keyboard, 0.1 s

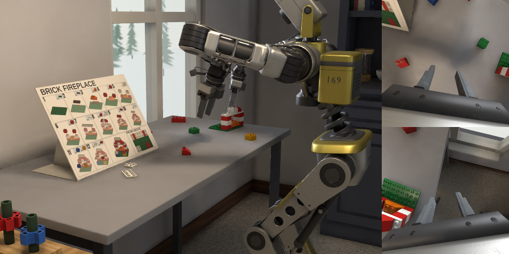R 183 406 2271, -23 97 1, 6 0 100, 50. L 50 359 1827, -26 95 17, 53 -1 85, 50. Base. Camera 479, 0 22 98, 100 0 0

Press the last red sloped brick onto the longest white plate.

L> a10 f6 s22 q6 l1
